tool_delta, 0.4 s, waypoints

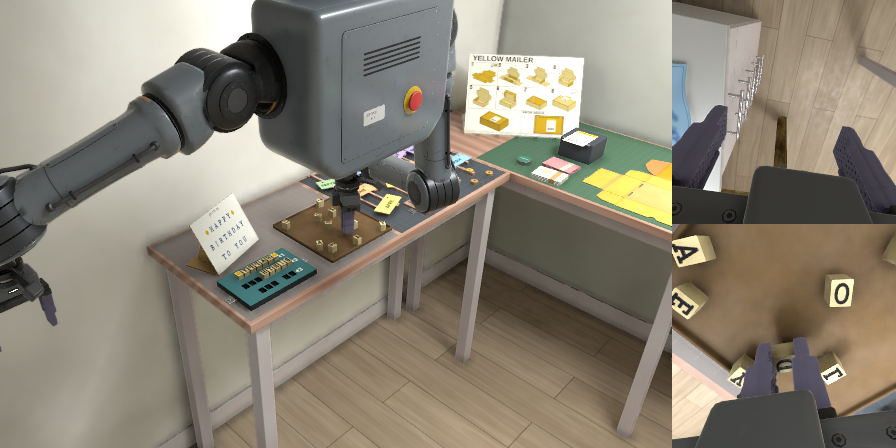R 32 938 1497, 0 100 0, -23 0 97, 18. L -586 792 895, 0 100 0, 71 0 71, 94. Base. Camera 977, 0 53 85, 100 0 0

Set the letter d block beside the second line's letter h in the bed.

R524486469500500494482 L500500500 B500500500
